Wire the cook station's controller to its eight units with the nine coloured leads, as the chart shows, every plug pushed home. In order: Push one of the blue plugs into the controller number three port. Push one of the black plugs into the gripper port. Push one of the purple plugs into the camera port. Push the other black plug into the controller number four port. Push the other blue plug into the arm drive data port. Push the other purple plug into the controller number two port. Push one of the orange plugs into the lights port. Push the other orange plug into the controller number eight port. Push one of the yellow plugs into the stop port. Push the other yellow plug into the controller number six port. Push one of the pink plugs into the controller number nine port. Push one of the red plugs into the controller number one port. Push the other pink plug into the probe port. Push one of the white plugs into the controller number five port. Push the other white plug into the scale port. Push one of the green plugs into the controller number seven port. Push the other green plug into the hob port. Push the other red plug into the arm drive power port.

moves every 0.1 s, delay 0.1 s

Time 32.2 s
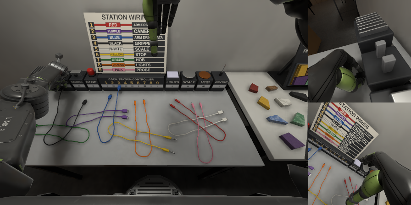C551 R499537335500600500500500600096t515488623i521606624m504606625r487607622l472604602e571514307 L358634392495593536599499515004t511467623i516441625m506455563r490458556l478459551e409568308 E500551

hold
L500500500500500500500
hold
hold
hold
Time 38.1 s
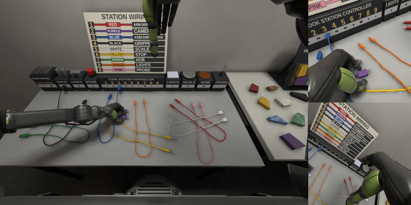C551 R499537334500600500500500600096t515488623i521606624m504606625r487607622l472604602e572514306 L457646341542590493484500401016t515475624i515431625m507457574r490460566l479461560e379564281 E500551

L501496499t500496500i500504500
L502494499
Li500504500
Lt500497500i501504500
Lt500497500i501504500
Li500504500
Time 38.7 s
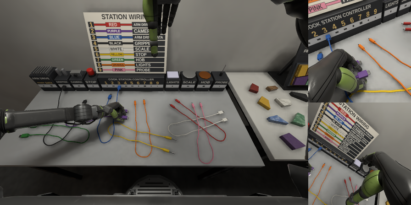C551 R499537334500600500500500600096t515488623i521606624m504606625r487607622l472604602e572514306 L457644341542590493484500401009t515470624i515436625m507457574r490460566l479461560e379563281 E500551

L501496499t500497500i500504500
L501492499i500503499
L501481499t501490497i502510497m500500498r500500498l500500498
L500470499t501482493i503517493m500500497r500500497l501500497
L493461502501496500500t502480493i503518493m500500497r500500497
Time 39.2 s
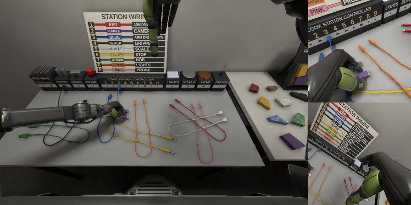C551 R499537334501600500500500600096t515488623i521606624m504606625r487607622l472604602e572514306 L457641341542590493484500401006t515468624i516439625m507457573r490460566l479461559e378561280 E500551

L484458504500491500500t502480493i503519493m500500497r500500497l501499497
L471467509500484500500t501489496i502510496m500500497r500500497
L461480512500480500500t499505503i499494503m499500504r500500503l500500503e490491481
L473491509500486500500t499504503i499496503e495495489
L491496504t500502502e498498497
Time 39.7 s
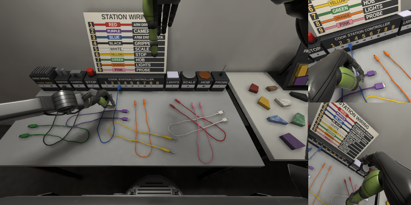C551 R499537334500600500500500600096t515488623i521606624m504606625r487607622l472604602e572514306 L445624345542591503506500400000t515459622i517448623m506457570r490460562l479460556e372552271 E500551

Lt500497501i500502501e501502501
Li500504500
Lt500496500i500505500
L501498498500500500500t501494498i501507498
Lt502485494i503516494m501500497r500500497l500500498
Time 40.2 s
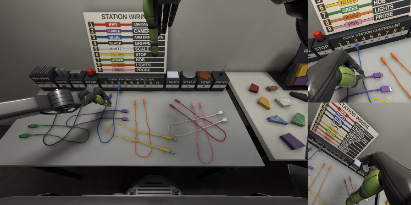C551 R499537334500600500500500600096t515488623i521606624m504606625r487607622l472604602e572514306 L443623347542591504510500400000t515459625i516447626m506456574r490460566l479461559e372552270 E500551

Lt501487495i502513495l501500497
Lt500495499i500505499m500500497l501500498
L506506496500503500500t500499499i500501499m500500499
L512515492500506500500t500508500i499493500m500500501r500500501l500500501
L518524487500510501500t500515500i498483501m500500503r500500502l500500502
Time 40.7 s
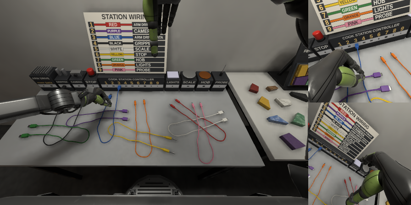C551 R499537334501600500500500600096t515488623i521606624m504606625r487607622l472604602e572514306 L443624346542591504508500400000t515459624i516448626m506456571r490460563l479461557e372553271 E500551

L522530483500513501500t500516500i498484500m500500503
L521528484500512500500t500510500i499490500r500500502l500500502
L517520487500509500500
L511511492501506500500
hold
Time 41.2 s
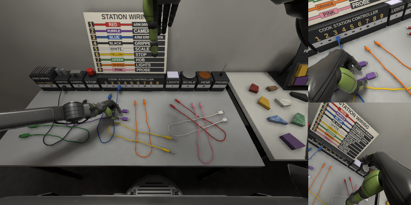C551 R499537334500600500500500600096t515488623i521606624m504606625r487607622l472604602e572514306 L453638338542591495489500401016t515475624i515431626m506456574r490460566l479461559e375559276 E500551

L501499498500500500500
hold
L501499499
L503500501
L507502501500501500500
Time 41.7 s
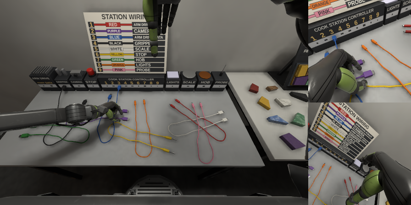C551 R499537334500600500500500600096t515488623i521606624m504606625r487607622l472604602e572514306 L454639338542591494487500401017t515475624i515431626m506456574r490460566l479461559e375559276 E500551

L509504502500502500500
L510506502
L508509501500501500500
L504510500
L501508499
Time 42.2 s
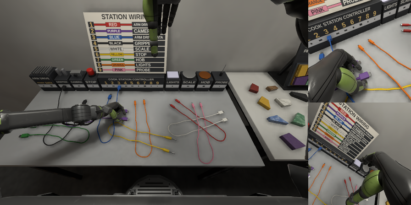C551 R499537334500600500500500600096t515488623i521606624m504606625r487607622l472604602e572514306 L458642339542591493484500401017t515475624i515431626m506456574r490460566l479461559e378562280 E500551

L501505499
L501502499e501507499
hold
hold
hold
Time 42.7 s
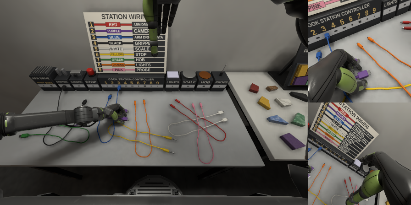C551 R499537334501600500500500600096t515488623i521606624m504606625r487607622l472604602e572514306 L458645339542591493484500401017t515475624i515431626m506456574r490460566l479461559e378565280 E500551

L501500499
L501501499
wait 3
Lt500499500
L501499499t500496501i500506500
L501497499
